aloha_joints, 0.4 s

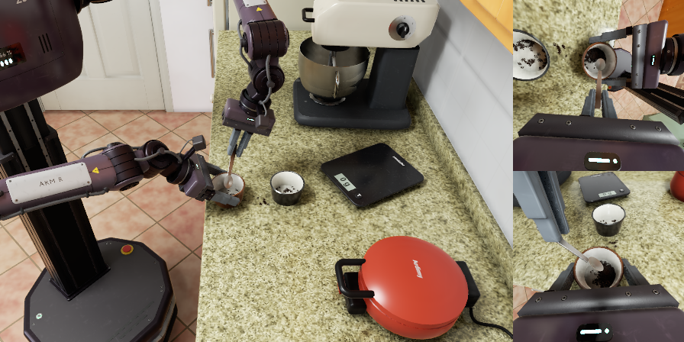R joints 51 10 -92 87 -12 -34 -115, 452 226 35, 43 66 -62, 84 -54 0, 83. L joints 100 60 -115 99 -73 21 -98, 429 279 104, -20 -26 -94, -68 -66 33, 11. Torso joints 829. Camera 962 -299 762, -46 57 -68, 77 64 2
[1.746, 1.056, -2.005, 1.726, -1.275, 0.374, -1.707, 0.10, 0.890, 0.175, -1.612, 1.524, -0.210, -0.589, -2.000, 0.75, 0.829]

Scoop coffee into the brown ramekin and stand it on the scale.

[1.791, 1.149, -1.976, 1.794, -1.292, 0.368, -1.714, 0.00, 0.891, 0.176, -1.613, 1.526, -0.209, -0.591, -2.000, 0.64, 0.829]
